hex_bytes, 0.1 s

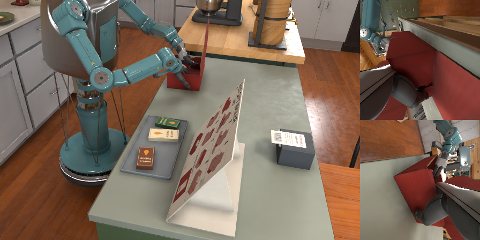R 69 716 1360, 51 86 -8, 16 0 99, 3, tips 14 39 122, 19 57 123, 1 57 125. L 111 709 1581, 82 57 -6, 7 0 100, 0, tips 16 -31 123, 21 -43 123, 5 -45 123. Base. Camera 739, 2 56 83, 100 -4 0

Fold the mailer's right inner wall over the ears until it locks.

7FA8078107FA77880CFF98027D881B80482780D800800800800800800800800800FFF800800800800800800800800800800800800
